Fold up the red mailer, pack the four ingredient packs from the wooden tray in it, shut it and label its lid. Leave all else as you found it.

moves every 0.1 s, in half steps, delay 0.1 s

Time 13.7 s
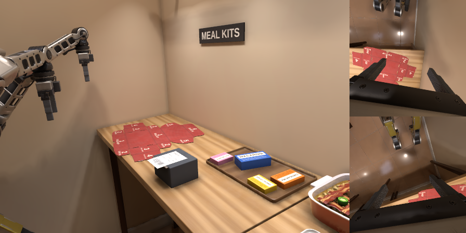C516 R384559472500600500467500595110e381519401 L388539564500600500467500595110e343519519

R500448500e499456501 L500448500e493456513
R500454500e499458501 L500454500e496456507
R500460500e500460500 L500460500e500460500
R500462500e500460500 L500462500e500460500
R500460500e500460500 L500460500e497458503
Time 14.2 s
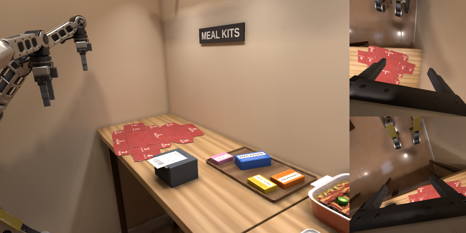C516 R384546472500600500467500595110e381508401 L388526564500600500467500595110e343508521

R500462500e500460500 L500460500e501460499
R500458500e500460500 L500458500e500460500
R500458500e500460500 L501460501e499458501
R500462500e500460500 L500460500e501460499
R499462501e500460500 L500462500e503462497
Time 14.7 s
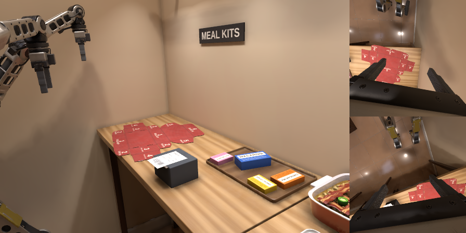C516 R384535472500600500467500595110e381496401 L388515565500600500467500595110e342496521

R500460500e500460500 L500460500e500460500
R500458500e500460500 L500460500e499458501
R500462500e501460499 L500462500e503462497
R500472500e503462497 L500470500e507464487
R500484500e503472497 L500484500e505472486
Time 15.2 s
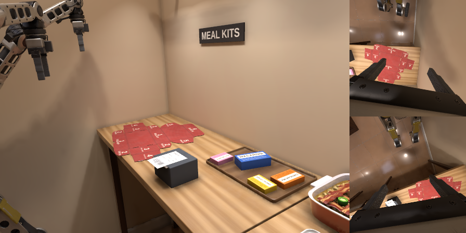C516 R384524472500600500467500595110e381485401 L388504565500600500467500594110e343485521

L501494499
L500498500
hold
hold
hold
B501500498
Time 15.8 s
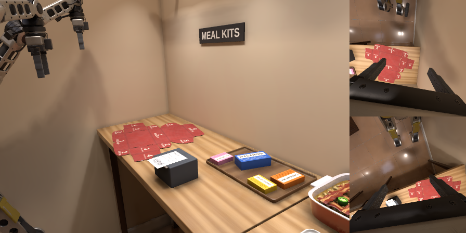C516 R384523472500600500467500595110e381482401 L388503564500600500467500595110e343482519

B503500490
B508500478
R503500497 L503500497 B513500465
B517499454
L504500499 B521499444
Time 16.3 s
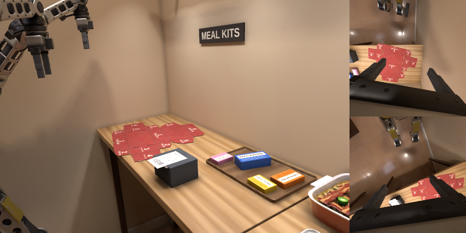C516 R388523467500600500473500596110e381482397 L398503560500600500473500596110e351482517

B523499436
L501500499 B525498430
L501500499 B527498426
R500500497 B527498425
B527498426
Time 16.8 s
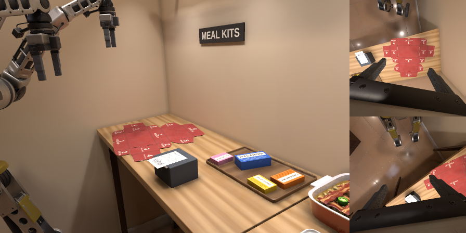C516 R402523448500600500498500600110e377482381 L434503535500600500498500600110e378482506

B525498430
B523499436
B520499444
B517499453
L499500501 B513499464
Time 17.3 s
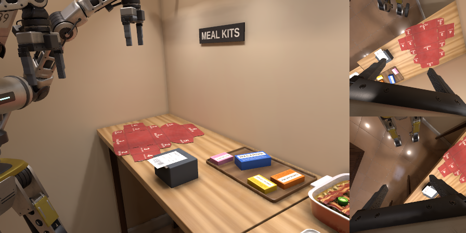C516 R411523425500600500524500597110e370482367 L465503501500600500523500597110e403482487

L497500503 B508500477
R500498503 B504500490
L497498506 B506500498
R500500503 B516500501
B530500502
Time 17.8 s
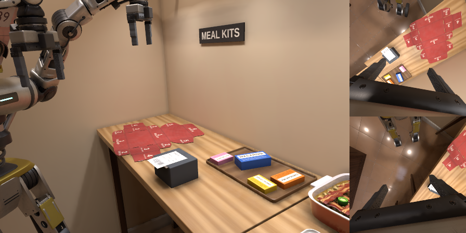C516 R413523418500600500531500595110e368482363 L472503489500600500531500595110e409482480

B543500502
B552500501
B558500501
B561500502
B561501503
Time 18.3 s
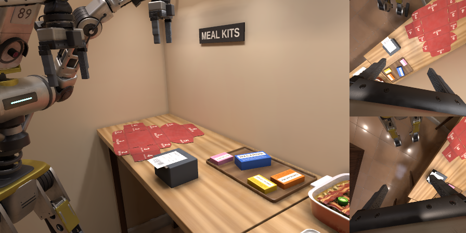C516 R436523411500600500530500595110e391482356 L494503483500600500530500595110e432482473

B557501502
B550500502
B540500501
B528500501
B515500501
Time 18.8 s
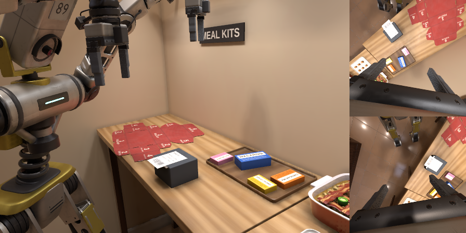C516 R465523402500600500530500595110e420482347 L523503475500600500530500596110e460482465

hold
hold
hold
hold
hold
